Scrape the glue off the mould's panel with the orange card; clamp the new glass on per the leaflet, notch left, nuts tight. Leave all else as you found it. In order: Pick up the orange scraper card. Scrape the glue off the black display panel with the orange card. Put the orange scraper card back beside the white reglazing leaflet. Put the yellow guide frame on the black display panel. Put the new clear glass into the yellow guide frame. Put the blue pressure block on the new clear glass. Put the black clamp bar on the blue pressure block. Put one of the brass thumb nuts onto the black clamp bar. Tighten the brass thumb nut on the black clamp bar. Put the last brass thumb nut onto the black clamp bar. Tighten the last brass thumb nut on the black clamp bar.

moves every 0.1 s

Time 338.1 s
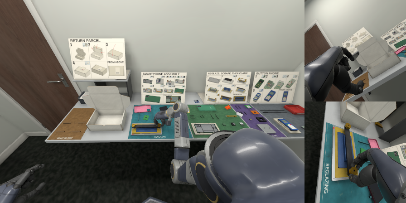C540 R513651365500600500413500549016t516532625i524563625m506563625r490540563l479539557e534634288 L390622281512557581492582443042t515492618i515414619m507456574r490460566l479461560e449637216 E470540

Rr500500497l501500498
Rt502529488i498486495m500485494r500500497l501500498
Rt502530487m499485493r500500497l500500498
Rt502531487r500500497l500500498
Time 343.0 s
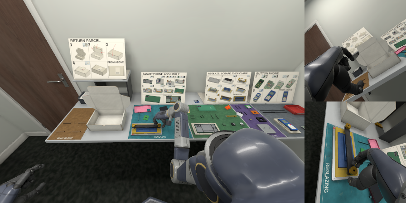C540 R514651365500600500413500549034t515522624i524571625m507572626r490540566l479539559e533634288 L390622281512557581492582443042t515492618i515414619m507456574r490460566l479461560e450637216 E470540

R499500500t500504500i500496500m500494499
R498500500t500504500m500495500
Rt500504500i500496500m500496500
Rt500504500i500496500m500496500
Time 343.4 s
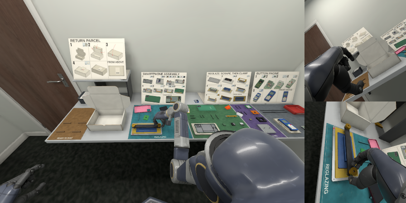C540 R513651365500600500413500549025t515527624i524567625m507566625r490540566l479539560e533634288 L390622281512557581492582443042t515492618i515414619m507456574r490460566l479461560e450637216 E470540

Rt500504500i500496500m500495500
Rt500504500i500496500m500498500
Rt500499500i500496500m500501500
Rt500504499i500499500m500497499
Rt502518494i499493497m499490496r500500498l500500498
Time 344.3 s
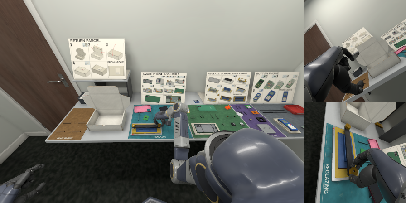C540 R513651365500600500413500549016t515531624i524562625m506562625r490540562l479539556e533634288 L390622281512557581492582443042t515492618i515414619m507456574r490460566l479461560e449637216 E470540

R500499500500518499500r500500497
R500500499500540499500r500500497l500500498
R500500499501551500500t504529488i497487495m499486494r500500497l500500498
R501499500501552500500t507533486i497486495m499484493l500500498
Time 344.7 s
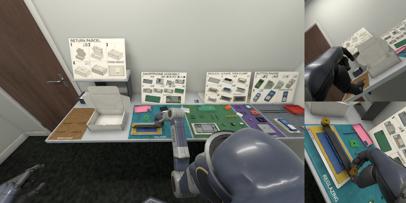C540 R513651365500600500455500589015t510532623i524561625m506563625r491540558l479540553e534636278 L390622281512557581492582443042t515492618i515414619m507456574r490460566l479461560e450637217 E470540

R501499500500551500500t510535484i497485494m499482491r499501498l500501498
R501500500500552500500i497484494
R501499500500553500500t515534484l500501499
R501499499500554500500i496486494m500481491r500502499l500501499
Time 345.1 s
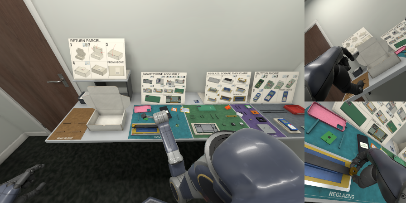C540 R513651365499600500530501595010t505534622i526560625m505560624r490541557l478541551e533637275 L390622281512557581492582443042t515492618i515414619m507456574r490460566l479461560e449637216 E470540

R500499500500554500500t518532485i495484493m500485493
R500499500500555499500
R497498500500555500500t514531486i496482494m499485493
R495498501500554500500
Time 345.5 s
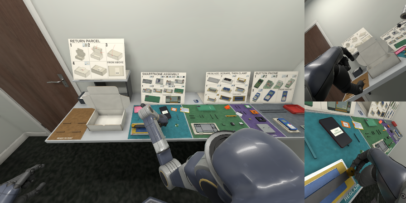C540 R514651365500600501591500542000t505546619i523558624m506552622r490543556l478541551e521633286 L389622282512557581492582443042t515492618i515414619m507456574r490460566l479461560e449637217 E470540

R493497503500539500500i497483494m500490496
R494498502499517500500t514522489i497483493m499487494
R495499501499504501500t513517492i497482493
Rt513518492m497483492
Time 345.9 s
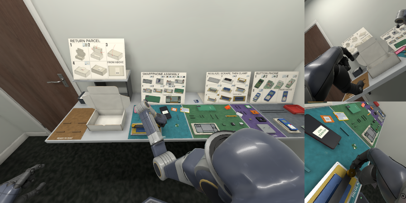C540 R514651365501600500599499517000t505552617i524556625m507556625r490543556l478541551e515628293 L389622282512557581492582443042t515492618i515414619m507456574r490460566l479461560e449637217 E470540

Ri496482492
R493500502t512512495i496486493m498485492r500500501l500500501
R490500503t508494503i499498498m498497497r500499504l500500503
R489500503t507475507i501511500m497511500r500497505l501498507
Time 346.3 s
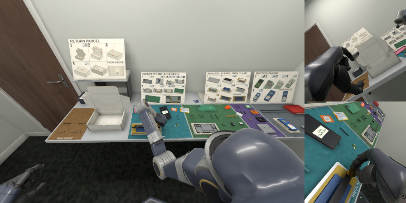C540 R513651365501600500599499516000t505554616i524559625m508558625r490542559l478541553e514628293 L389622282512557581492582443042t515492618i515414619m507456574r490460566l479461560e448637217 E470540

R489500503t506468508i501513500m497515500r500499505l500498504
R491501503500484501500t509462509i500513500m499512501l500499502
R493503503499462501500t513460508i499506500r500500502l500500502
R496506501498450501500t515465505r500500502
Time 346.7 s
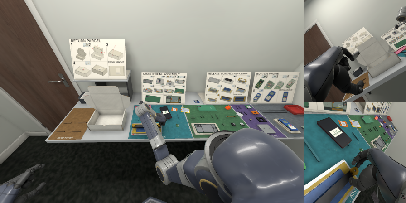C540 R512651366501600500586500551040t514517624i524572625m506572625r490541563l478539557e519630289 L390622281512557581492582443042t515492618i515414619m507456574r490460566l479461560e450637217 E470540

R501503499499446501500t506492501r500500502
R503499497500446501500t500507500r500500502l501500501
R502499497501446501500t497512500
R501499499501460500500l500500501
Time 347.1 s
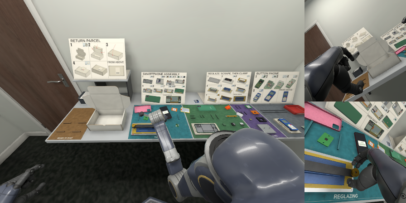C540 R512651366500600500525500597037t515520624i524572625m506572625r490541565l479539559e531636277 L390622281512557581492582443042t515492618i515414619m507456574r490460566l479461560e449637217 E470540

R500499500501481500500t499504500r500500501
hold
hold
hold
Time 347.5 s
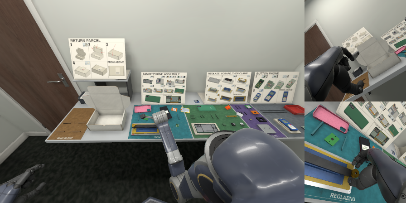C540 R512651366500600500516499599035t515522624i524572625m506572625r490541566l478540559e533637275 L390622281512557581492582443042t515492618i515414619m507456574r490460566l479461560e450637216 E470540

hold
hold
R501500498
hold
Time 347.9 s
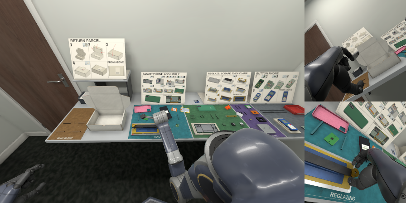C540 R512651365500600500516500599034t515522624i524572625m506572625r490541566l478540559e533637275 L390622281512557581492582443042t515492618i515414619m507456574r490460566l479461560e450637216 E470540

R501500499
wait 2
R504499499t500505500i500496500m500495500
R506499498
Rt500505500i500496500m500494500
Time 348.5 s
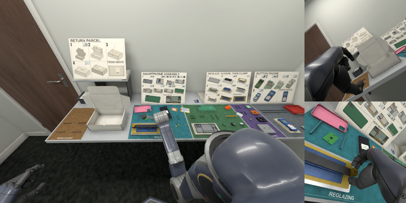C540 R513651365500600500516500599027t515526624i524569625m506568626r490541566l478540559e534637274 L390622281512557581492582443042t515492618i515414619m507456574r490460566l479461560e450637216 E470540

Rt500505500i500496500m500494500
Rt500504500i500496500m500494500
R501500499t499500500i500496501m500497500
Ri500496500m500500499
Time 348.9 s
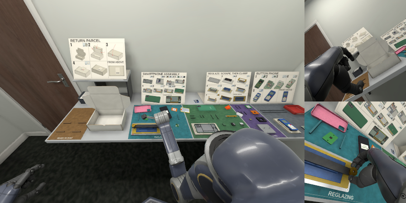C540 R513651365500600501516499599021t515528625i524564626m506564626r490541566l478540559e534637274 L390622281512557581492582443042t515492618i515414619m507456574r490460566l479461560e450637216 E470540

R501500499i500495500
Rt501508498i500496499m500495498
Rt502522493i498491497m499488496r500500497l501500498
Rt503528490i498487495m499485494
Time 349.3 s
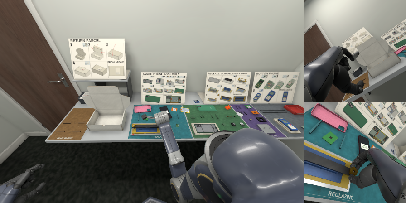C540 R513651365500600500516500599017t515530624i524562626m506562625r490541564l479540558e534637274 L390622281512557581492582443042t515492618i515414619m507456574r490460566l479461560e450637216 E470540

Ri498487495r500500497l501500497
R501499499500504500500r500500497
R501499499499523500500r500500497l500500498
R500499500499543500500r500500497l500500498
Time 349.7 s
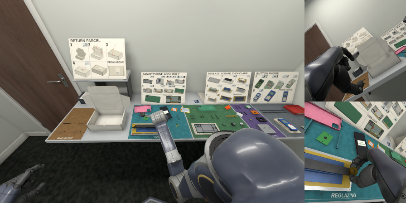C540 R513651365500600499539501592015t513531624i525561625m506561625r490540561l479540555e532636276 L390622281512557581492582443042t515492618i515414619m507456574r490460566l479461560e450637216 E470540

R501500500500552500500
R502499499501554500500t509529488i496486495m499485493r500501497l500501498
R501499499500554500500t513532486i496485494m499484492l500501498
R500499500500550500500t515535484i496483493m499482492r500501498l500501498
